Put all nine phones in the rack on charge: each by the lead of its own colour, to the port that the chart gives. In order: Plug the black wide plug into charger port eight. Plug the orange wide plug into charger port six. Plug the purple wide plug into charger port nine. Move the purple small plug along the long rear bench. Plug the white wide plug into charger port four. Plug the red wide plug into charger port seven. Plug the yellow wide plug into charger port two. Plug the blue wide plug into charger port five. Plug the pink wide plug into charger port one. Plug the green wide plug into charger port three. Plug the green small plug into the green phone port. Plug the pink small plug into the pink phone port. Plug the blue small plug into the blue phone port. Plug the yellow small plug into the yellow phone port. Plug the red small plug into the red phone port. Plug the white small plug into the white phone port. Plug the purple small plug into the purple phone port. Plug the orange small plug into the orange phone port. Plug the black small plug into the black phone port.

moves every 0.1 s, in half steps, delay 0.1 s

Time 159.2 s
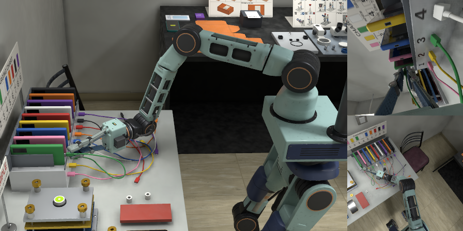C532 R432734558425498434498600499012e521655607

hold
R493500498
R487500499
R480500499
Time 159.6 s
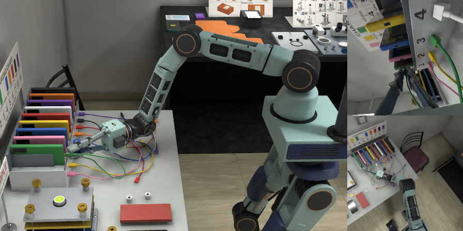C532 R431734558425498434498600499012e520656607

R478500499
R480500499
R483500500
hold
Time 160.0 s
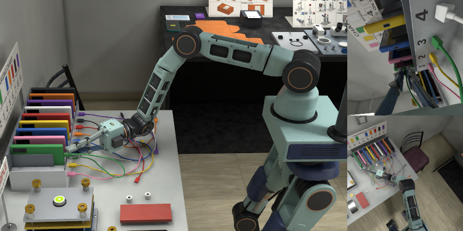C532 R431734558426497433498600499012e520657607

R491500499
R496500500
R497500499
hold
hold
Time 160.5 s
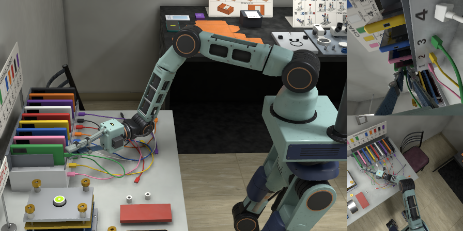C532 R431734558425498434498600499012e520656607

R496500500500500500512
hold
hold
hold
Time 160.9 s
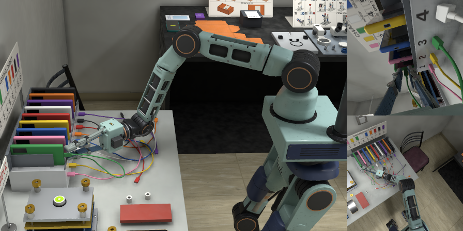C532 R430734558425498434498600499024e520656607

R517500511502500499508
R545502530503502497500
R556500543508504493500e513454519
R550500537513504489500e513442506
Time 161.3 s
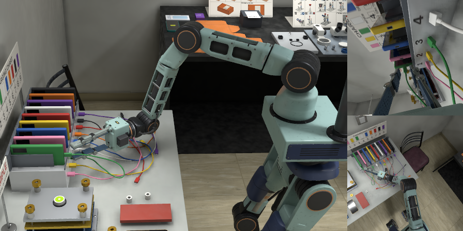C532 R436735562424500435500600501032e521653609

R535498525518506485500
R527498520522508479500
R521498516525510476500
R518500515525510476500
